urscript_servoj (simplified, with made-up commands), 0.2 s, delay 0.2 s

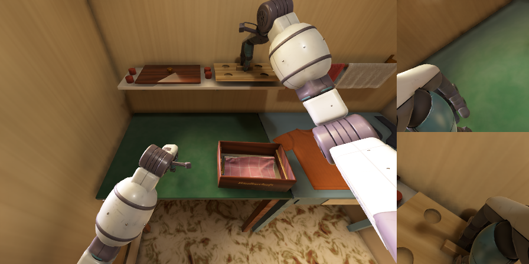R joints 86 26 -33 78 35 -90 23, 931 -227 376, 2 0 -100, 100 0 2, 8, tips 22 46 152, 30 74 154, 6 75 154. L joints 27 18 -24 126 0 -90 32, 581 117 50, 1 1 -100, -100 -5 -1, 17, tips 21 -39 153, 30 -76 154, 6 -77 154. Torso joints 494. Base. Head 0 46. Camera 189 0 681, 70 0 -72, 0 -100 0
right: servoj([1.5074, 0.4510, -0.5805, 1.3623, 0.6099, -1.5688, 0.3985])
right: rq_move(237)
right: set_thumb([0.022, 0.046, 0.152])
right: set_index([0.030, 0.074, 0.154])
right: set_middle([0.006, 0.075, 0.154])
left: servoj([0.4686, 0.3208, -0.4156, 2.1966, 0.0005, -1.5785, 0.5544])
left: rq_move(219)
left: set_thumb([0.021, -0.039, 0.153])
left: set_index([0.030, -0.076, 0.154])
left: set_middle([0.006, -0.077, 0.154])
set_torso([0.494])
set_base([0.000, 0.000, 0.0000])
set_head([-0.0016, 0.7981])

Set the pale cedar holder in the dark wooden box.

right: servoj([1.4474, 0.5073, -0.5497, 1.5456, 0.6290, -1.6636, 0.4606])
right: rq_move(255)
right: set_thumb([0.024, 0.068, 0.144])
right: set_index([0.029, 0.059, 0.148])
right: set_middle([0.007, 0.067, 0.151])
left: rq_move(218)
left: set_index([0.030, -0.076, 0.155])
left: set_middle([0.006, -0.077, 0.155])
set_base([0.000, 0.000, 0.0001])
